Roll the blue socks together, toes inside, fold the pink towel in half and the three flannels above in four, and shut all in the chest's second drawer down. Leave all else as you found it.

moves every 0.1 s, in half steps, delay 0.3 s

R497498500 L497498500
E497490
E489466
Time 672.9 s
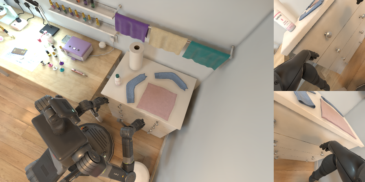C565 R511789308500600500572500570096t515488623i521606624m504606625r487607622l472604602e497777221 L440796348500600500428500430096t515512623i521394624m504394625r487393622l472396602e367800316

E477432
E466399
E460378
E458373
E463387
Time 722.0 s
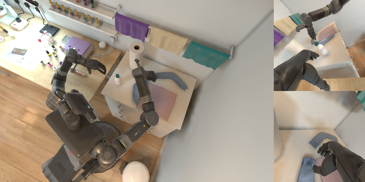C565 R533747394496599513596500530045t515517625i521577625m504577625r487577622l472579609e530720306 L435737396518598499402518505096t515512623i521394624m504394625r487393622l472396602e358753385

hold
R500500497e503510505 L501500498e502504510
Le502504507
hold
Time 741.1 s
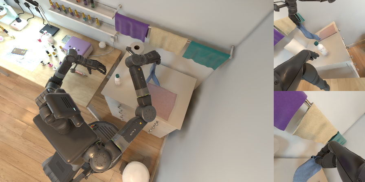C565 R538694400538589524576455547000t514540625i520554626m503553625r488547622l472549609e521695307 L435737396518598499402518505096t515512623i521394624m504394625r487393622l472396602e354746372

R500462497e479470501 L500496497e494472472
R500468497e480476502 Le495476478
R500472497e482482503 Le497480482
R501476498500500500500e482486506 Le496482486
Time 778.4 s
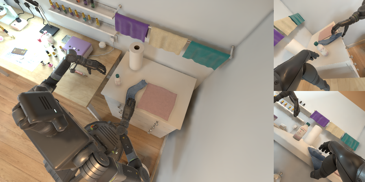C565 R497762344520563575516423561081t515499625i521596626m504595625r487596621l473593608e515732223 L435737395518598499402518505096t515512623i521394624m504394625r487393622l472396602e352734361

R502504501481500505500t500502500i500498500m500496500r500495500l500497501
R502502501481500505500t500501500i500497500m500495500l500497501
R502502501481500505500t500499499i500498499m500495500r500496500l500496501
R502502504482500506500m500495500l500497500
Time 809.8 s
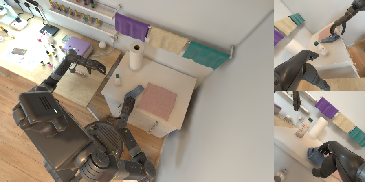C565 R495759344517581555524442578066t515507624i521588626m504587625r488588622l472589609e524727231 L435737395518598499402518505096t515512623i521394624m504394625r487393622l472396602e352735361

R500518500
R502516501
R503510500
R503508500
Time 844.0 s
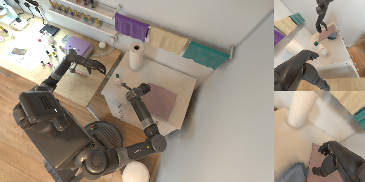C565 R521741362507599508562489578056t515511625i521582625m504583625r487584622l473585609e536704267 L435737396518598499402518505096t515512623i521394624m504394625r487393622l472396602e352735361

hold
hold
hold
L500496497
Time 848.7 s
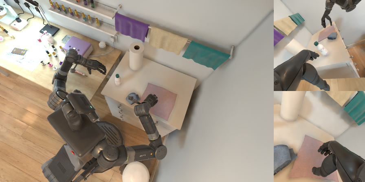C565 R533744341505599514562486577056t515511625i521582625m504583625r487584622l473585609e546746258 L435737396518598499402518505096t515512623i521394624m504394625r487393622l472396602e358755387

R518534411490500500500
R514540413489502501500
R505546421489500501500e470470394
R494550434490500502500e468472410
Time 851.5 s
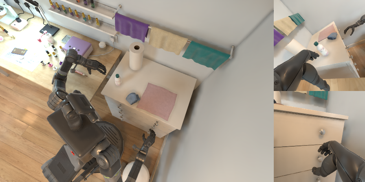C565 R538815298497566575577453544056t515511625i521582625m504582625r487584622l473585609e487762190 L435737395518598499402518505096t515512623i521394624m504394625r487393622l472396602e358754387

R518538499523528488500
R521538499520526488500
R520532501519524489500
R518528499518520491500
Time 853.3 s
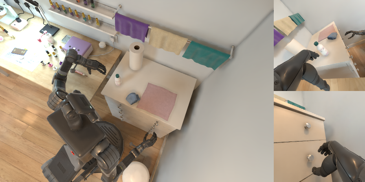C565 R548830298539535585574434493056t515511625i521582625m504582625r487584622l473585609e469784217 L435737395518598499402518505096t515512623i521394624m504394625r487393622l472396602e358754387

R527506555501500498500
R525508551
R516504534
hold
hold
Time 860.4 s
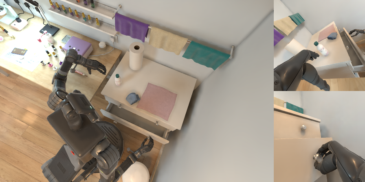C565 R542832286540534585575434492025t515528624i522568626m504568625r487563622l472565610e466781211 L435737395518598499402518505096t515512623i521394624m504394625r487393622l472396602e358754387

R479498452
R479498452
R479498452
R479498452
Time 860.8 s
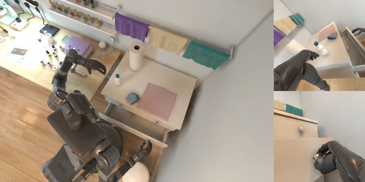C565 R539832278540534585575434492025t515528624i522568626m504568625r487563622l472565610e464778207 L435737395518598499402518505096t515512623i521394624m504394625r487393622l472396602e358754387

R479498452
R480498455
R481498459
R485498465
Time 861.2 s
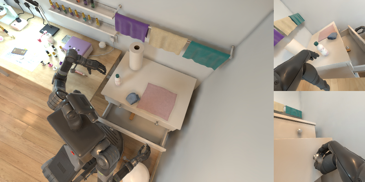C565 R535832270540534585575434492025t515528624i522568626m504568625r487563622l472565610e462775202 L435737395518598499402518505096t515512623i521394624m504394625r487393622l472396602e358754387

R489498473
R491498480
R494498488
R496498492
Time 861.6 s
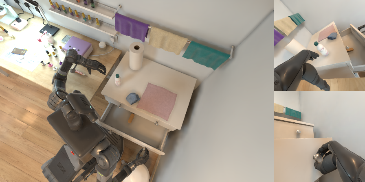C565 R532832263540534585575434492025t515528624i522568626m504568625r487563622l472565610e460772199 L435737395518598499402518505096t515512623i521394624m504394625r487393622l472396602e358754387

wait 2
R498498493
R496498489
R494498485
R493498484
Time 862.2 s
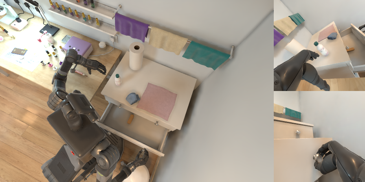C565 R531832262540534585575434492025t515528624i522568626m504568625r487563622l472565610e460771198 L435737395518598499402518505096t515512623i521394624m504394625r487393622l472396602e358754387

R493498484
R493498484
R493498484
R493498484
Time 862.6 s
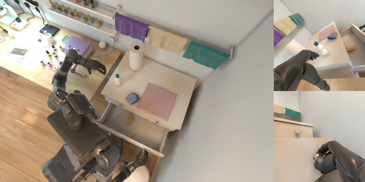C565 R531832260540534585575434492025t515528624i522568626m504568625r487563622l472565610e460771198 L435737395518598499402518505096t515512623i521394624m504394625r487393622l472396602e358754387

R493498484
R493498484
R493498484
R493498484
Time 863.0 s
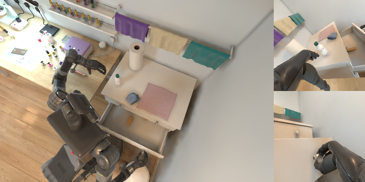C565 R530832258540534585575434492025t515528624i522568626m504568625r487563622l472565610e459770197 L435737395518598499402518505096t515512623i521394624m504394625r487393622l472396602e358754387

R493498484
R493498484
R493498484
R493498484
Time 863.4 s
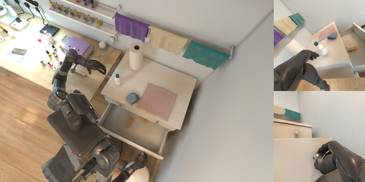C565 R529832255540534585575434492025t515528624i522568626m504568625r487563622l472565610e459769196 L435737395518598499402518505096t515512623i521394624m504394625r487393622l472396602e358754387

R493498484
R493498484
R493498484
R494498485
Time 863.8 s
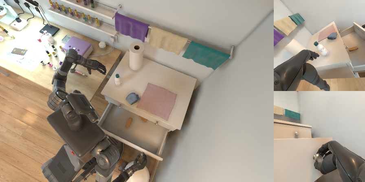C565 R528832253540534585575434492025t515528624i522568626m504568625r487563622l472565610e459768195 L435737395518598499402518505096t515512623i521394624m504394625r487393622l472396602e358754387

hold
R497498495
R498498496
hold
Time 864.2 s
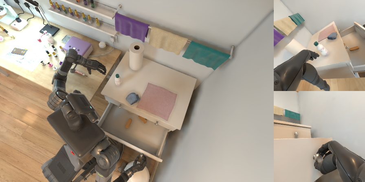C565 R527832251540534585575434492025t515528624i522568626m504568625r487563622l472565610e459768195 L435737395518598499402518505096t515512623i521394624m504394625r487393622l472396602e358754387

R500500500
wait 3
Rt502525491i499485495
Rt501513497i499493498m500497499
Rt500499500i500500501m500500501
Ri500501500m500501500r500501500l500501500
Rt500499500i500501500m500501500r500502500l500502500
Rt500499499i500501499m500502499r500503500l500503500
Rt500497500i500502500m500503500r500504500l500504500
Rt500490500i499508500m500509500r500512500l500512500
Rt500489501i499510500m500509500r500513500l500513500
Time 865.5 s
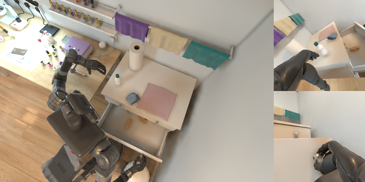C565 R526832250540534585575434492030t515526624i522571626m503570625r487565622l472567610e458768195 L435737395518598499402518505096t515512623i521394624m504394625r487393622l472396602e358754387

Ri499506500m501505500
Ri500501500
hold
Rt500501500i500498500
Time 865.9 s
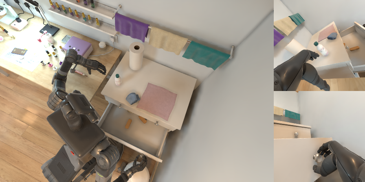C565 R526832250540534585575434492048t515516624i521580626m503579625r487578622l472580610e458768195 L435737395518598499402518505096t515512623i521394624m504394625r487393622l472396602e358754387

R500498497t500497500i500502500m500503500r500503500l500504500
R496498492
R493496484
R489498476
R486496466
R483496461
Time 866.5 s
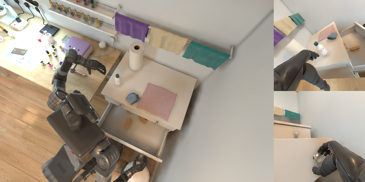C565 R526832250540534585575434492054t515512625i521581626m504581625r487582622l472585610e458767194 L435737395518598499402518505096t515512623i521394624m504394625r487393622l472396602e358754387

R485494467
hold
hold
R502500501
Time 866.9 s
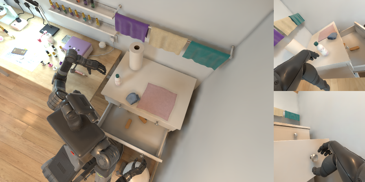C565 R523831244540534585575434492055t515511625i521582626m504582625r487582622l472585610e457765192 L435737395518598499402518505096t515512623i521394624m504394625r487393622l472396602e358754387

hold
R502498501 L502498501
R502490501e501492498 L500488500e484480497
R503476503e500482497 L500472500e470454496
R503460503501500498500e495468496 L500456500501500498500e461430491
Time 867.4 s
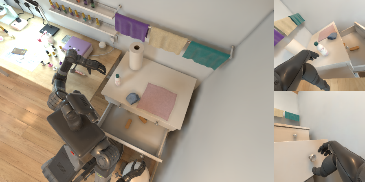C565 R522831241540534585575434492055t515511625i521582626m504582625r487582622l472585610e457764192 L435737395518598499402518505096t515512623i521394624m504394625r487393622l472396602e358754387

R502448501e492458491 L501446498e465422492
R500442500e490450487 L501442498e471420495
R501442498e490450487 L503444500e478424495
R503450500e493454492 L502450501e482432493
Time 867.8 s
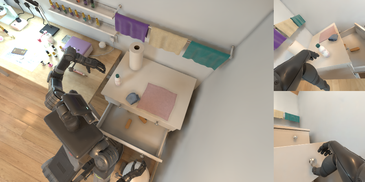C565 R523826242540533585574433491055t515511625i521582626m504582625r487582622l472585610e457761191 L435730395518598499402518505096t515512623i521394624m504394625r487393622l472396602e354746387

R502454501e494458495 L503454503e485438490
R500456500e495460496 L503456503e485440490
R500454500e494456495 L503454503e486440491
R500454500e495456493 L502454501e487438494
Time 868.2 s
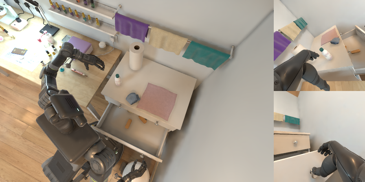C565 R523815242540533585574433491055t515511625i521582626m504582625r487582622l472585610e455751189 L434720395518598499402518505096t515512623i521394624m504394625r487393622l472396602e349731386

R500456500e497458495 L502456501e488442493
R500456500e497458495 L503458503e487442494
R502456501e495458496 L503458503e487440494
R500462500499500502500e496460499 L503464503e487442494
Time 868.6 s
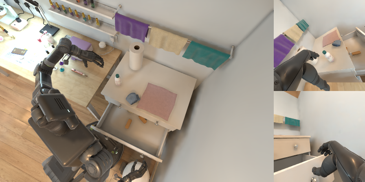C565 R522806242540533585574434491055t515511625i521582626m504582625r487582622l472585610e454743188 L435711395518598499402518505096t515512623i521394624m504394625r487393622l472396602e346719384

R501476498e501470506 L503478503499500502500e485452490
R500488500e502484504 Le488468493
Re502496504
hold
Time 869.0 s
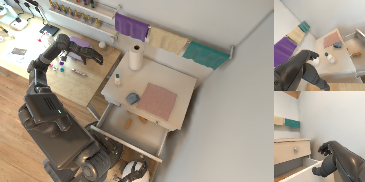C565 R522798241540534585574434491055t515511625i521582626m504582625r487582622l472585610e453735187 L435704395518598499402518505096t515512623i521394624m504394625r487393622l472396602e344708383

L503496500
hold
hold
R505498507496498499500t500494500i500506500m500506500r500506500l500505499
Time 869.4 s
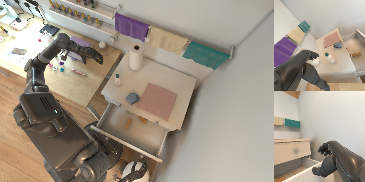C565 R522798242540534585575434492055t515511625i521582626m504582625r487582622l472585610e454733188 L435703395518598499402518505096t515512623i521394624m504394625r487393622l472396602e342704382

R509496515491496498500t500489500i500512500m500512500r500512500l501507498
R513492528485496496500t500489500r500511500l501507498
R519490541480494496500
R524486556474492494500
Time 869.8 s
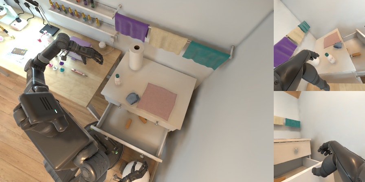C565 R522797242539535585574433493062t515508625i521585626m504586625r487586622l472588609e454733188 L435703395518598499402518505096t515512623i521394624m504394625r487393622l472396602e343704383

R527482568468490492500l500502500
R528476577464490491500
R525474577462490493500
R525472580462490493500i500501500
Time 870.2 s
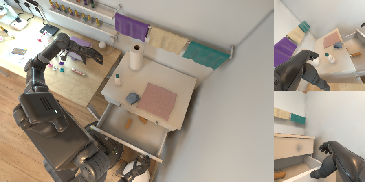C565 R526796251537546581572431507080t515499625i521593626m504594625r487595622l473594607e454731186 L435703395518598499402518505096t515512623i521394624m504394625r487393622l472396602e343704383

R523472583462488493500t500499500i500502500m500502500r500502500l499503499
R525468584464488497500t500493500i500507500m500507500r500507500l499507497
R522466584465488505500t500493500i500508500m500508500r500508500l499507497
R519462588464490512500l500505497
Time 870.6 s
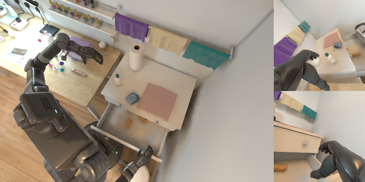C565 R531792266535563569567432529080t515499625i521594626m504594625r487595622l473594608e455731185 L435703395518598499402518505096t515512623i521394624m504394625r487393622l472396602e343704383

R514460588465490518500
R509460582469490516500
R505464571473490514500
R500472557478492511500
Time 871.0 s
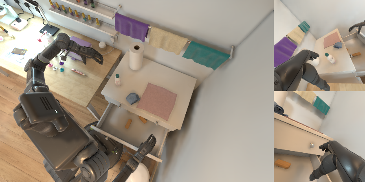C565 R534786282527580554566444550094t515492624i521601626m504602625r487603622l473600605e459733187 L435703395518598499402518505096t515512623i521394624m504394625r487393622l472396602e342704383

R502478542484496507500
R501486527489498504500
hold
R500498503499498502500
